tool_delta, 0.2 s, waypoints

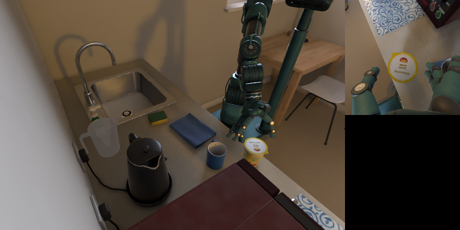R 332 594 571, 11 82 -56, -99 4 -13, 110, tips 0 -65 144, 35 103 129, 12 63 146, -12 63 146, -35 103 129. Camera 1652, -1 64 77, 100 1 0

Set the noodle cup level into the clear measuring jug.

R498501504500500500499t500502500i500499500m500498500r500498500l500499500
